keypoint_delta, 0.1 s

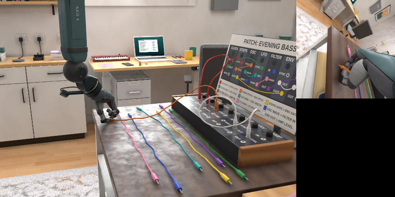R -135 371 978, 25 96 -13, 46 0 89, 2, tips 18 35 106, 18 59 107, 6 43 74. Camera 1188, 0 28 96, 100 1 0

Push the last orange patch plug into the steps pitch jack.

R500501500502500503498500495t500503498i501495498m500500500
